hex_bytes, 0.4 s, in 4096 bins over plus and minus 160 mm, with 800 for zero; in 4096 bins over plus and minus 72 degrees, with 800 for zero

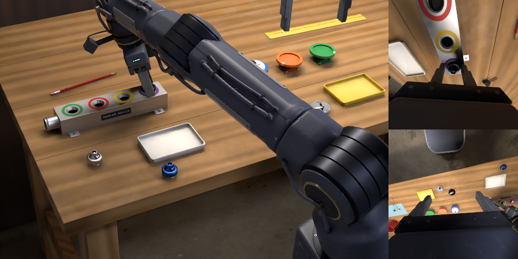R 240 586 1100, 0 100 0, -94 0 -33, 110. L -86 821 1214, 26 96 4, -16 0 99, 40. Camera 876, 1 61 79, 100 -2 0

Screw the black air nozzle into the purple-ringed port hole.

8008008008008008000008007ED7FD731804520A16
